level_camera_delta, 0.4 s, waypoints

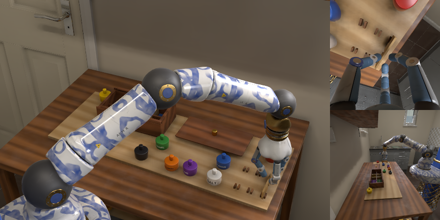R 279 986 1010, 0 100 0, 89 0 -45, 21, tips 0 -18 147, 16 9 147, -16 9 147. Base. Camera 1050, -1 60 80, 100 2 0

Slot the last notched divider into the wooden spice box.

R500506500500500499500t500500500i501500500m500500500 B500500500
